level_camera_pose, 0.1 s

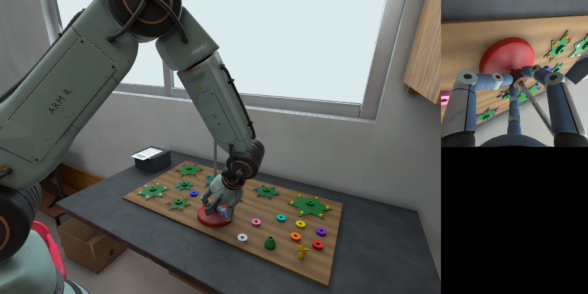R -9 429 605, -27 85 46, -42 -53 74, 21, tips 0 -12 132, 19 10 147, -20 11 147. Base. Camera 482, 0 36 93, 100 0 0
R498607401473585546458447574021t500500500i500500500m500500500 B500500500

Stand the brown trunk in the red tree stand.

R498610401474585546458447574006i492499498m509498497
